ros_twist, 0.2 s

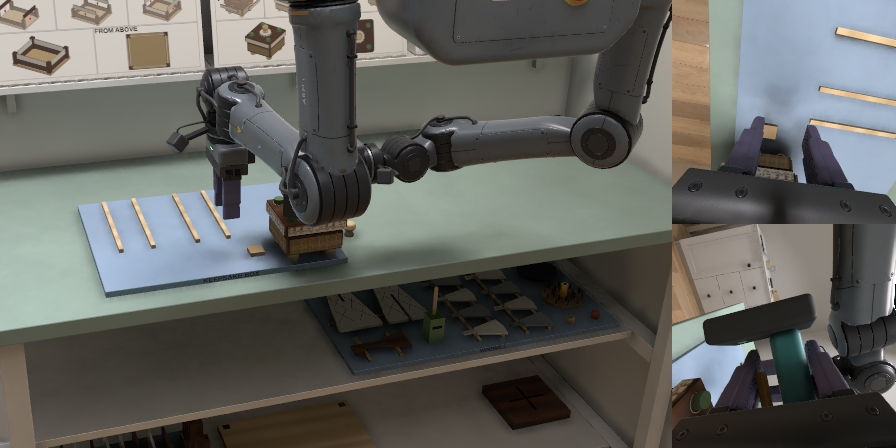R 272 197 964, -5 100 -2, -2 1 100, 52. L 357 282 883, 0 0 -100, 100 0 0, 45. Base. Camera -1166 676 1630, 83 -33 -44, -35 -94 4

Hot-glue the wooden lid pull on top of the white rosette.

right_twist: {linear: {x: 0.000, y: -0.015, z: 0.028}, angular: {x: 0.00, y: 0.00, z: 0.00}}
right_gripper: {position: 0.050}
left_twist: {linear: {x: 0.006, y: -0.040, z: 0.005}, angular: {x: 0.00, y: 0.00, z: 0.00}}
left_gripper: {position: 0.045}
cmd_vel: {linear: {x: 0.000, y: 0.000}, angular: {z: 0.00}}
